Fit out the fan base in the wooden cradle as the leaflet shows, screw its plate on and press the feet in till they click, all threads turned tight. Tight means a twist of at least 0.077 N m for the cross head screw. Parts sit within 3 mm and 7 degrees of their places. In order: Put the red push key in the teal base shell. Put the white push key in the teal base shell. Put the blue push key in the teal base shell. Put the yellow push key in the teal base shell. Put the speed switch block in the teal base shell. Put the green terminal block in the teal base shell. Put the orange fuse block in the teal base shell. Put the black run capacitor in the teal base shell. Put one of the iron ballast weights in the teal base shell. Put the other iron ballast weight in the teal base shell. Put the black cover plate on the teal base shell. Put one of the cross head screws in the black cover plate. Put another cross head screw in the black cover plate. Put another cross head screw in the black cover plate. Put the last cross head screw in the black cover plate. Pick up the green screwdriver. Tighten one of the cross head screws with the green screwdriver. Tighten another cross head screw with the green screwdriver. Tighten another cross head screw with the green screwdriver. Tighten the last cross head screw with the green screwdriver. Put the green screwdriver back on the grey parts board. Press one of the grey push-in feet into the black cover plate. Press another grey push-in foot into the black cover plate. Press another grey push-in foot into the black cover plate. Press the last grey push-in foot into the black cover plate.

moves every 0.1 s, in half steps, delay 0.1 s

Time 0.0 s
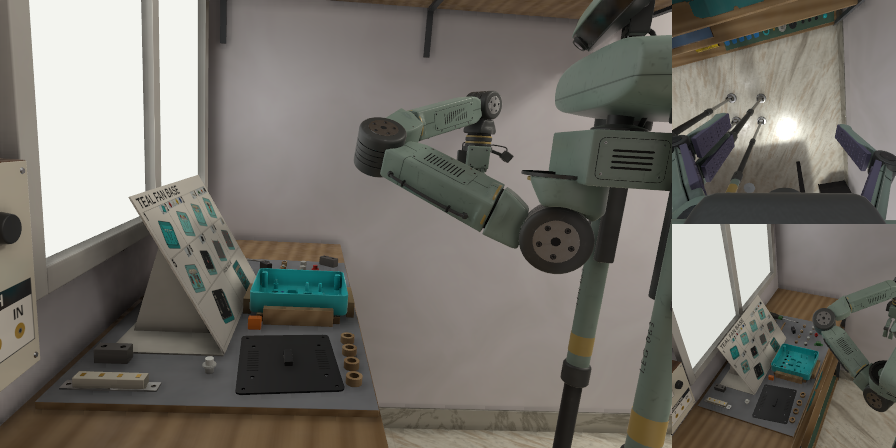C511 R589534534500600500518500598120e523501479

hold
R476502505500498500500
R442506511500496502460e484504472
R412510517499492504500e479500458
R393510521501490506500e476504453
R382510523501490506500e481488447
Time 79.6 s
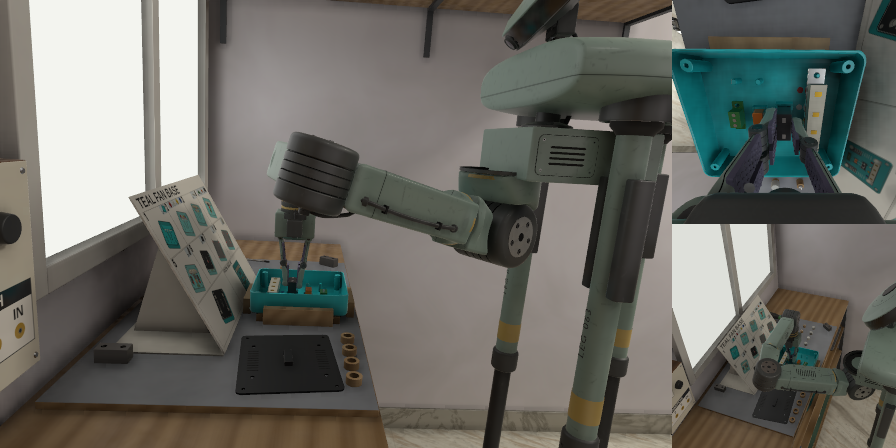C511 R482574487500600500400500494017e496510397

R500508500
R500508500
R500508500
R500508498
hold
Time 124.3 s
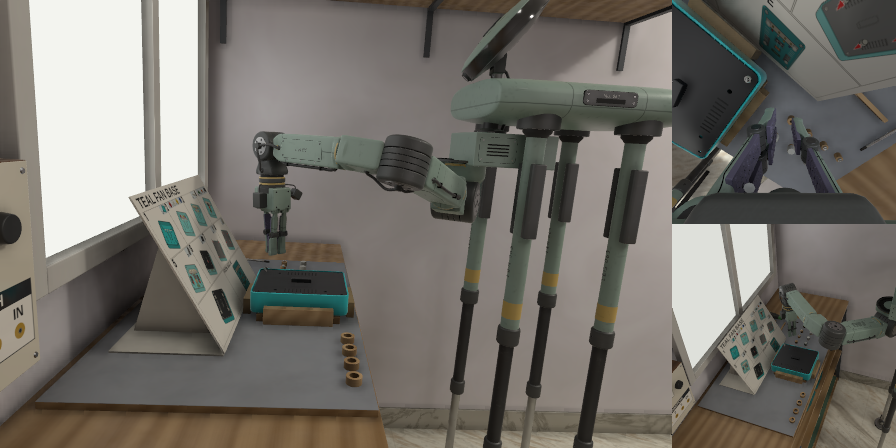C511 R466566524505600498422505563020e534507470

R513508550499416506500e495470515
R511508552501418504500e488496509
R511512550501418504500e484510507
R509530541501418504500
R507544530501422504500
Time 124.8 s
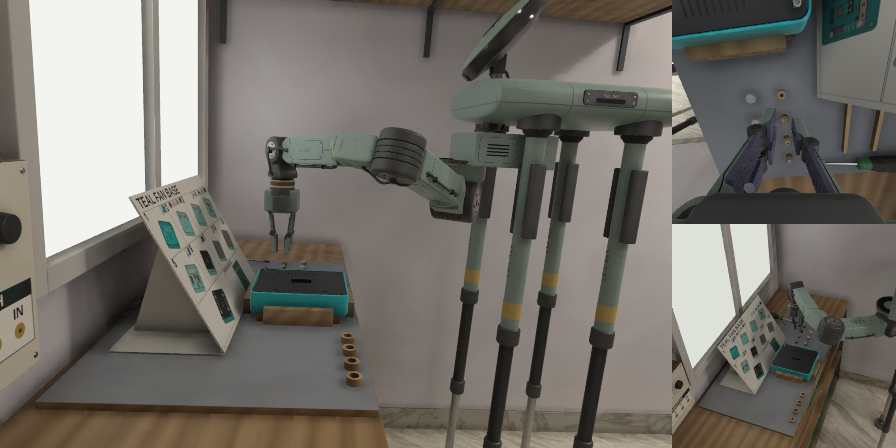C511 R469570537501600499400501492020e531504473

R505550515501442504500
R501544504502466502500
R500526500
hold
R500500500500500500500
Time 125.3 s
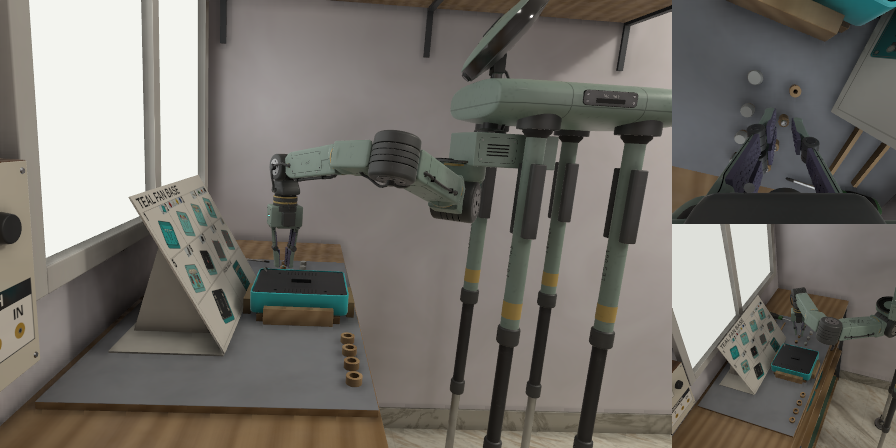C511 R470579539500600500407500463020e530506473

hold
R500502500
R500516498
R500528500500500500480
R500522500
hold
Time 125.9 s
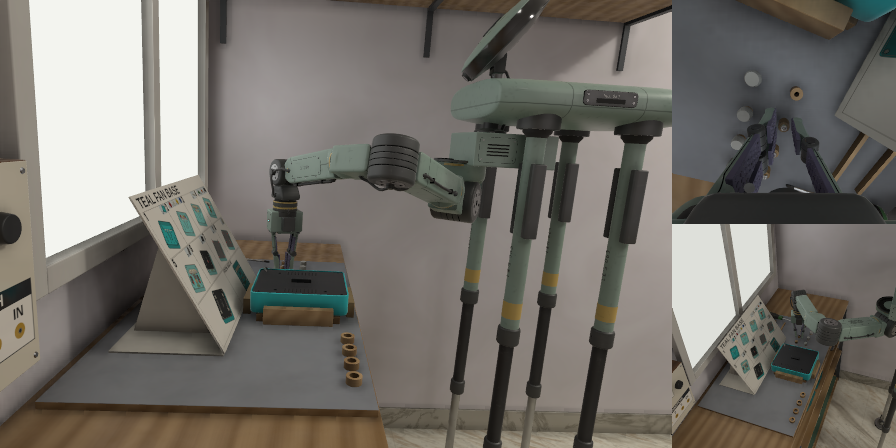C511 R470583539500600500407500463014e530508473

hold
hold
hold
hold
hold
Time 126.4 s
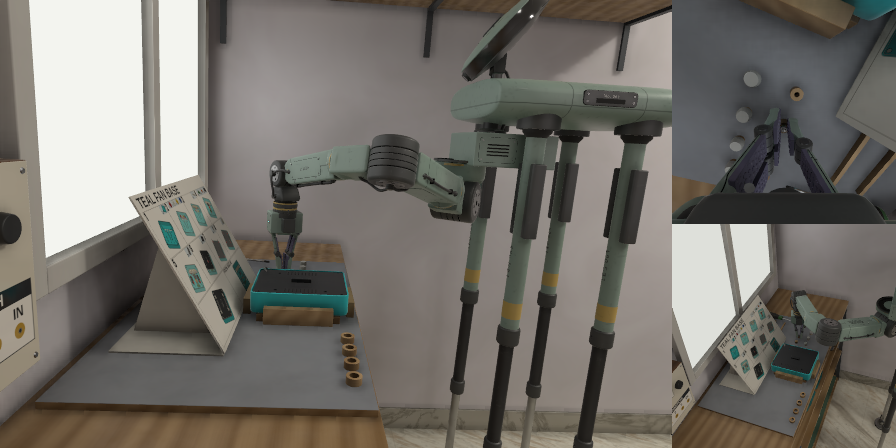C511 R470583539500600500407500463008e530508473

hold
hold
R500472500500486500500
R502444498500470500500
R510436490500442500500e520484492
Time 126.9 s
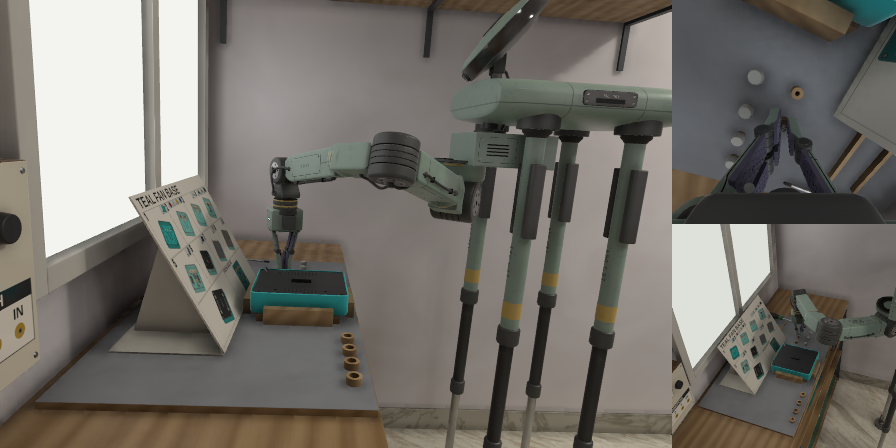C511 R470577539500600500412500453007e531504473

R521448480500418500500e528492484
R531464472500404498500e537506473
R537478465500402500500e543500475
R539488464500400500500e549496474
R539490464500402498500e549502472
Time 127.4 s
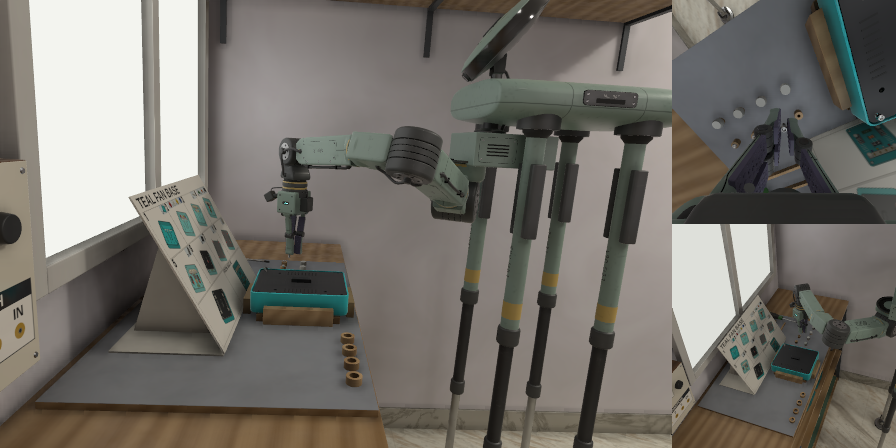C511 R478568532499600500476500403007e542503467

R539490464500402498500e550496479
R539490466500402500500e550500479
R539488466500400500500e552502479
R537490465500404500500e553490485
R537490465500404498500e551500485
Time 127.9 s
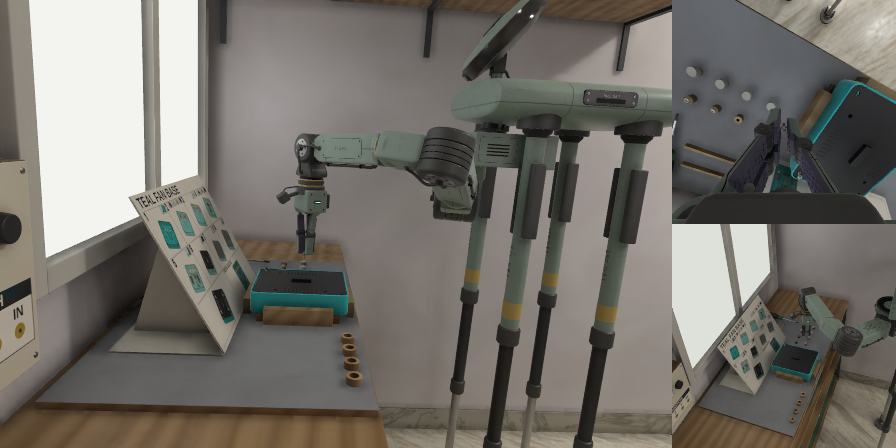C511 R488565522499600500562501421007e556503461

R539488466500400498500e553500485
R539486466500400500500e556494490
R539484464500400500500e556500490
R539484464500404500500e559494495
R537486465500406498500
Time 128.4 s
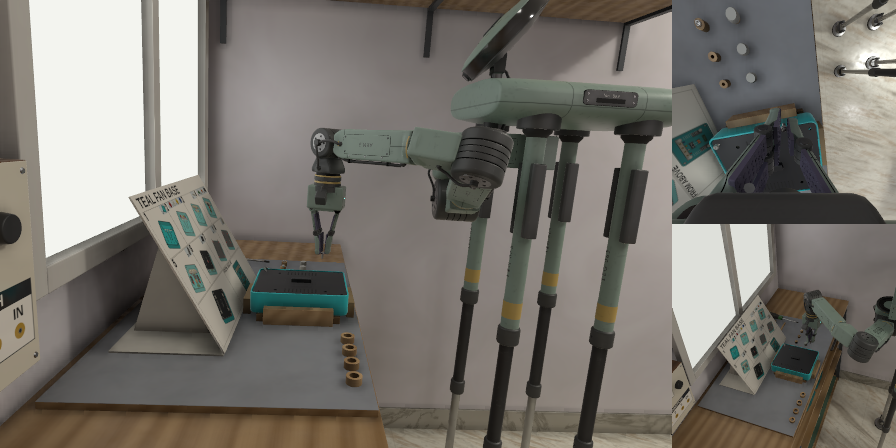C511 R499561513499600500600501501007e571502458

R536498467500406498500
R530516474500416500500
R518532484500434500500
R506538493500454500500
R500526498500476500500
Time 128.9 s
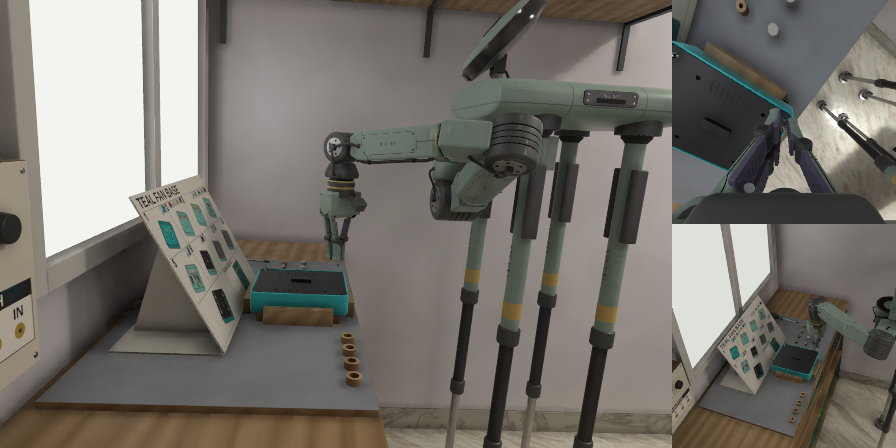C511 R505566507500600500577500564007e582496460

R500508500500492500500
hold
hold
R500504500e499510496
R500508500
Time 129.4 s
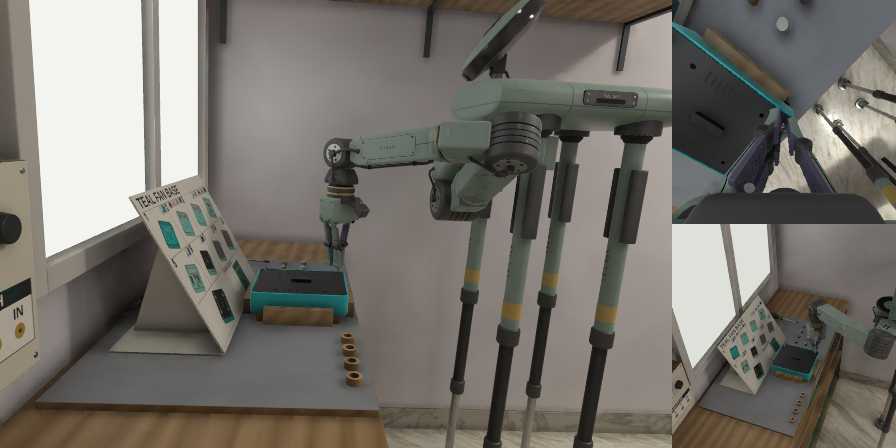C511 R505568507500600500574500567007e582496460

R500510500500498500500
R502510500
R502510500
R500508500
R500506500
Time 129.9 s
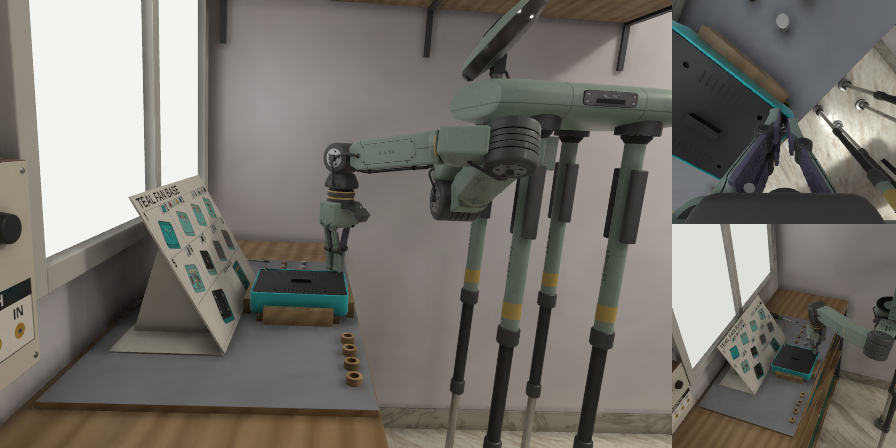C511 R505570507500600500574500568008e582497460

hold
hold
R504502501500548500500
R506502501500594500500
R506502499500612500500
R506502499500614500500e498550483
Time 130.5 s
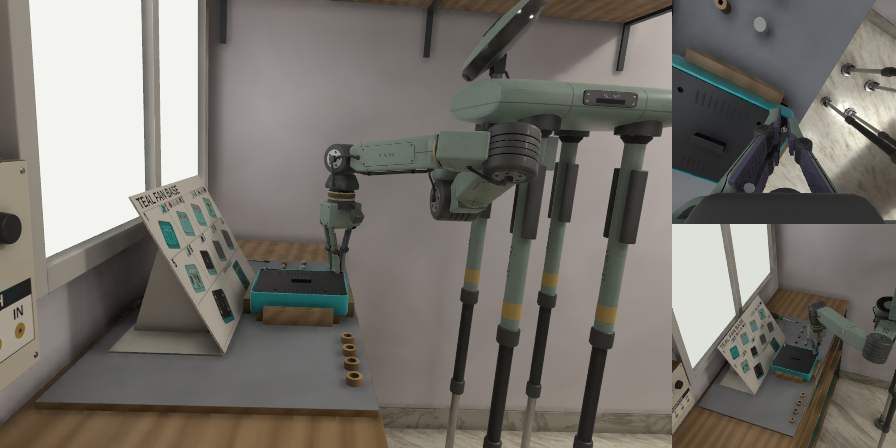C511 R506570507500600500595500530007e582503457

R507502497500616500500
R505502497500614500500
R505502495498614500500
R503502495498614500500e496544491
R501502494500614500500
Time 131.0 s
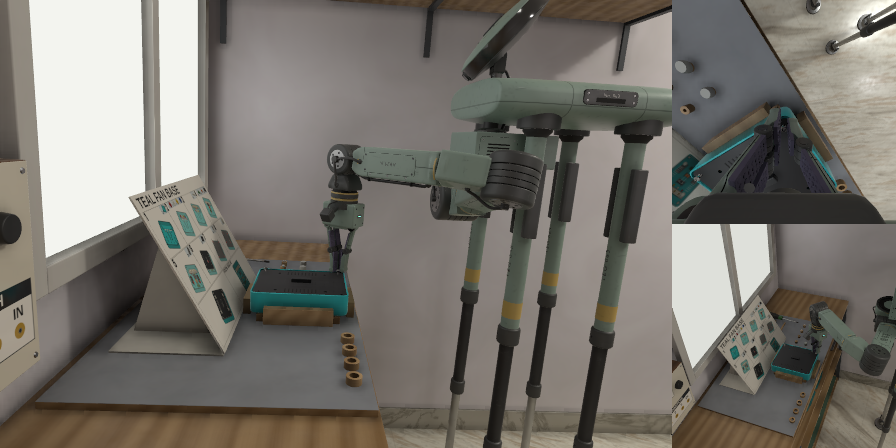C511 R508570507499600500573500431007e581515454

R499500494500612500500
R499502494500614500500
R497502493500614500500e498518498
R497502493498612500500e500500500
R495502495498616500500
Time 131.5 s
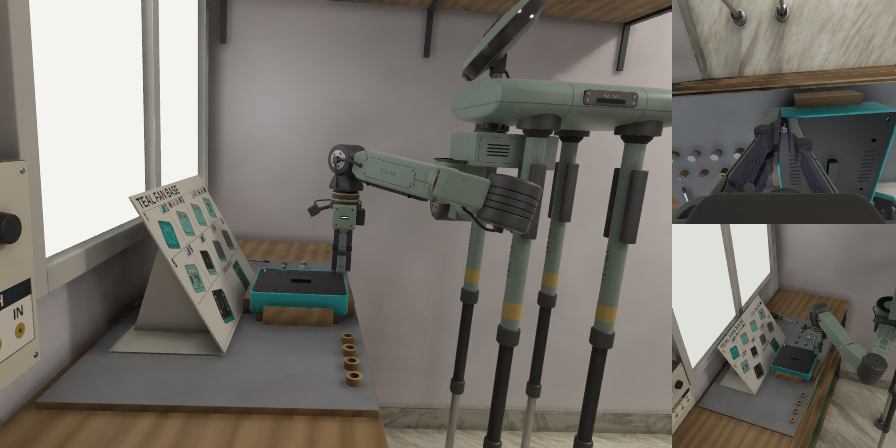C511 R508570505500600501477500403007e581522453

R495502495500614500500e498498502
R495502497500614500500e502492500
R494502499500612500500
R494502499500614500500e496498501
R494502501500614500500
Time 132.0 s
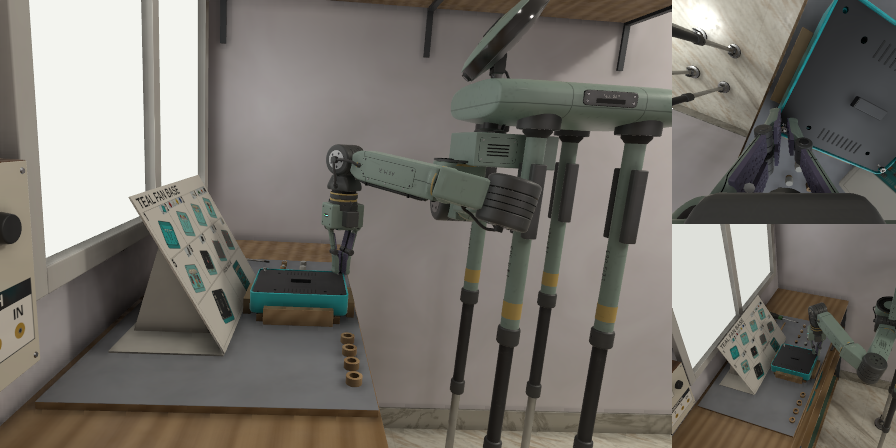C511 R507571504500600500404500473007e580522453

R493500503500612500500e488510499
R495502503500614500500e491496502
R495502503500614500500e496492501
R497500505500614500500
R497500505500616500500e494496501
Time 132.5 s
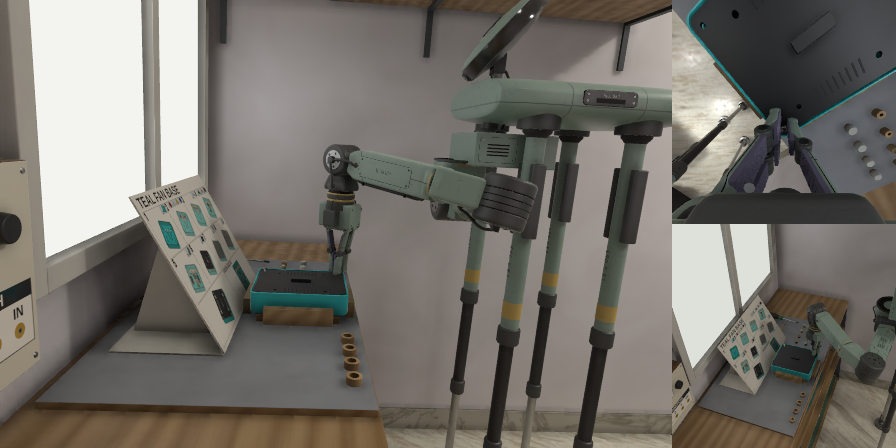C511 R505571505500600500428500569007e578523453

R499502506500616500500e498488502
R501500506498612500500
R503500507498614500500
R503500505500606500500
R502500502500568500500
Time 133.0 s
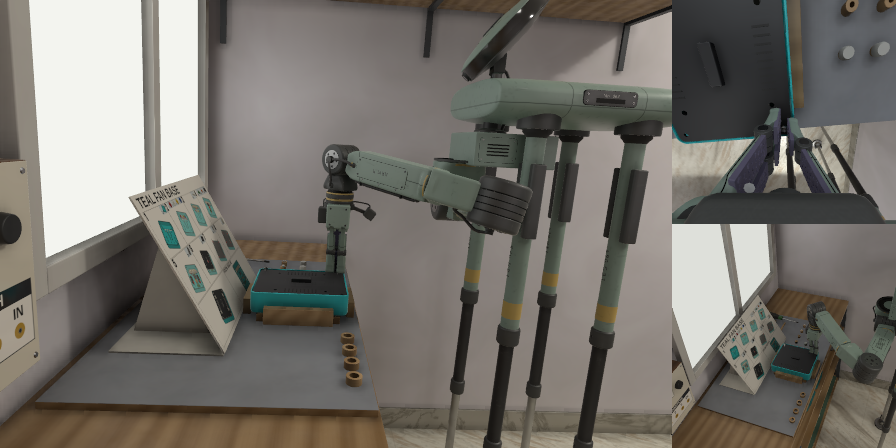C511 R505571506500600500526500597008e576526453

hold
hold
hold
R500500500500500500512
hold
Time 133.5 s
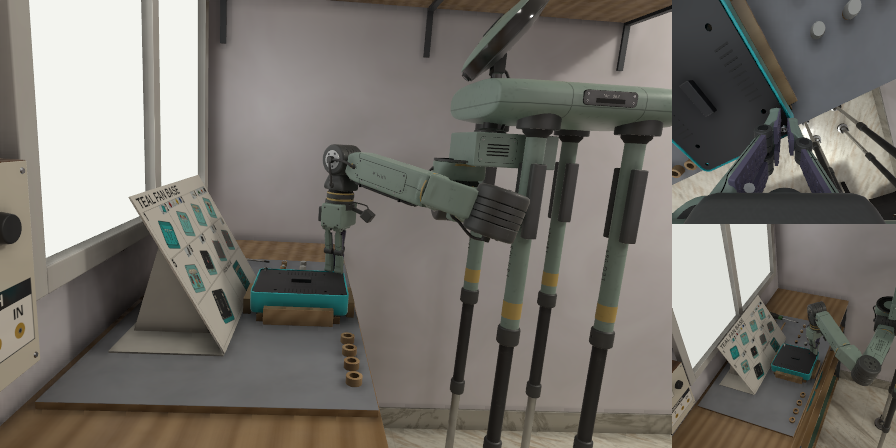C511 R505571506500600500544500590008e576527453

hold
hold
hold
hold
R500488502500494500500
R494466507500482500500
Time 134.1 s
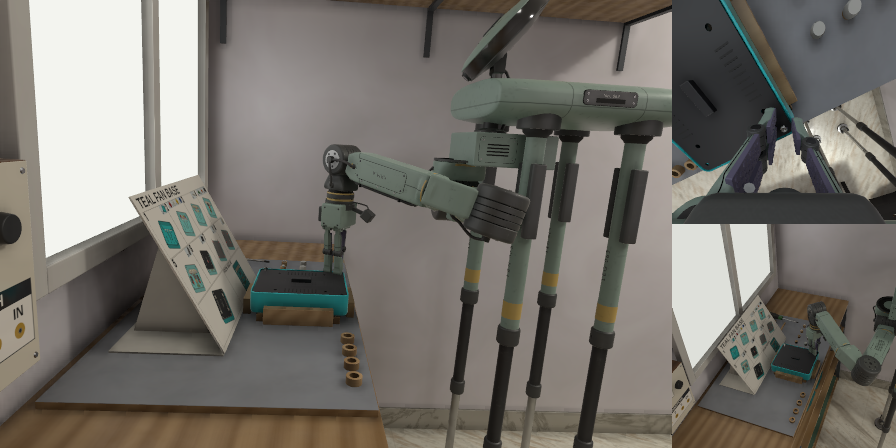C511 R505570506500600500544500590020e576526453

R483464521500462500500
R468486540500440500500
R457506554500424500500
R451514561500414500500
R454512557502414500500
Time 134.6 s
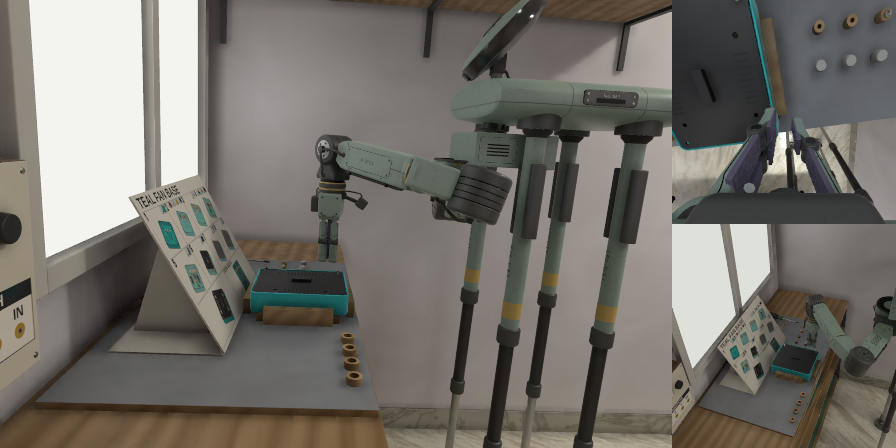C511 R497566516500600500495500600020e561516456

R454512557502412502500
R455510555502412502500
R455508555502410500500e439460535
R455508555502410500500e440462538
R457508556500412502500
